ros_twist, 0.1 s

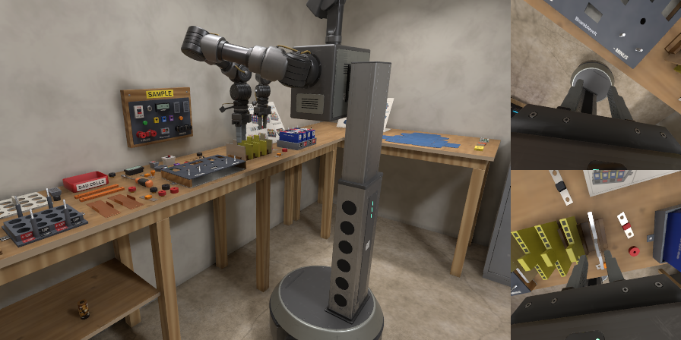R 579 -230 1011, 0 0 -100, -5 -100 0, 31. L 380 190 1033, 0 0 -100, 34 -94 0, 46. Base. Camera -533 1231 1321, 60 -74 -30, -78 -62 0

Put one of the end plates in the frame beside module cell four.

right_twist: {linear: {x: 0.001, y: -0.015, z: -0.080}, angular: {x: -0.04, y: -0.08, z: -0.09}}
right_gripper: {position: 0.031}
left_twist: {linear: {x: 0.000, y: 0.000, z: 0.000}, angular: {x: 0.00, y: 0.00, z: 0.00}}
left_gripper: {position: 0.046}
cmd_vel: {linear: {x: 0.000, y: 0.000}, angular: {z: 0.00}}
